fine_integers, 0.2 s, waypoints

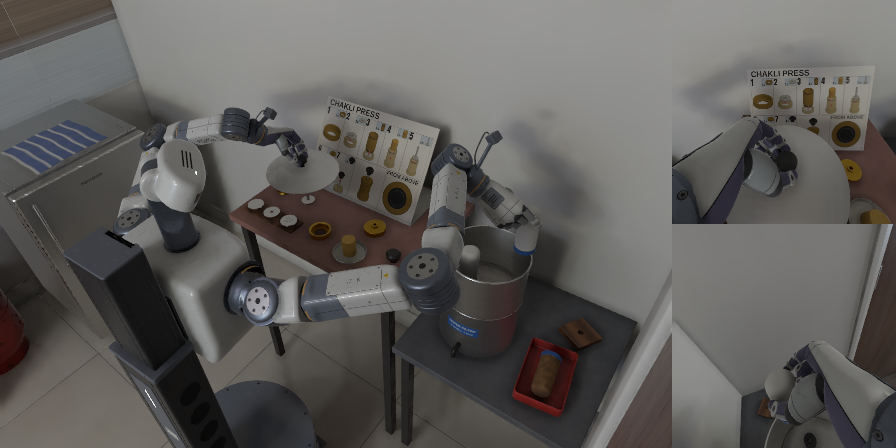R 559 -596 447, 58 -44 -68, -61 -79 0, 27, tips 15 18 124, 15 74 125, 7 45 63, -10 43 56, -22 42 51. L 518 48 432, 14 -53 -84, -97 -26 0, 25, tips 15 -26 125, 20 -66 125, 4 -65 126, -13 -58 120, -28 -62 110. Base. Camera -380 -789 1210, 59 48 -65, 57 -82 -8
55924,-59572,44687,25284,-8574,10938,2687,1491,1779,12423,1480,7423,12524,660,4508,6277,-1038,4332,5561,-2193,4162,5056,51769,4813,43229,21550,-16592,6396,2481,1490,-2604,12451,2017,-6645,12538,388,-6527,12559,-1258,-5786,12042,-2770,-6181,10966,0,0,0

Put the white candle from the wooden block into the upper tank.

54044,-56316,44304,24888,-9347,10639,1147,1627,3894,11986,1705,5271,12024,660,4510,6269,-1014,4276,5567,-2137,4117,5140,51720,4856,43267,21366,-16640,6448,1084,1798,-5197,11555,2016,-4945,11940,469,-5619,12158,-1282,-5873,12077,-2765,-6177,10968,-2,8,-2
